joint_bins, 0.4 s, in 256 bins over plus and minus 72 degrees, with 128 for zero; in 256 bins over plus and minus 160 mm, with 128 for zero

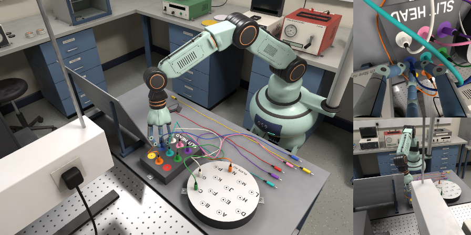R joints 20 38 67 20 62 -78, 603 -159 73, 16 20 -97, 63 74 26, 12, tips 0 -14 147, 12 7 147, -12 7 147. Torso joints 232. Base. Camera 1043 399 766, -53 -57 -63, -70 71 -4

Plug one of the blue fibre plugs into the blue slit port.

128 128 128 128 128 128 0 128 139 123 114 121 120 141 120 120 128 128 128 128
